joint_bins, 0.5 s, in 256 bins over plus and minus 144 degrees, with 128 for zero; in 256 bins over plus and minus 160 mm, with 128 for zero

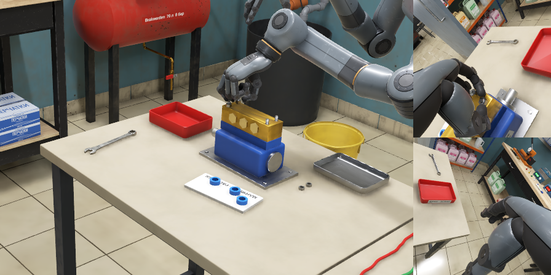R joints 10 10 -17 135 -1 -106 22, 480 -174 263, 0 0 -100, 100 0 0, 96, tips 17 -13 122, 29 106 123, 6 107 125, -18 107 121. L joints 24 40 -44 112 11 -86 73, 566 166 143, 0 -1 -100, -95 -33 1, 5, tips 16 -30 107, 25 -59 109, 6 -44 68, -13 -40 60. Torso joints 737. Base. Camera 634 1745 787, 0 -90 -43, -100 -3 5

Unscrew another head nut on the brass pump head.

128 128 128 128 128 128 128 255 128 128 128 128 128 128 128 128 128 128 128 128 128 129 128 129 129 130 125 25 128 128 128 128 127 128 128 128 132 128 128 132 128 128 128 128
